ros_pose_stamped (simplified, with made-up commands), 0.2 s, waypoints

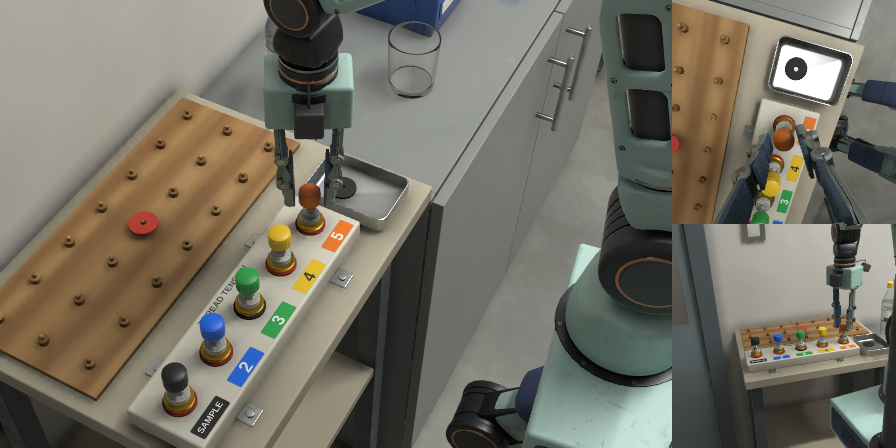R 420 -55 99, 1 0 -100, -92 -38 0, 35. Camera 115 690 961, 22 -62 -76, -94 -35 1
pose: {position: {x: 0.4197, y: -0.0547, z: 0.0991}, orientation: {x: -0.831, y: 0.557, z: -0.003, w: 0.000}}
gripper: {position: 0.0346}

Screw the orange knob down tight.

pose: {position: {x: 0.4198, y: -0.0550, z: 0.0994}, orientation: {x: -0.940, y: 0.340, z: -0.003, w: 0.001}}
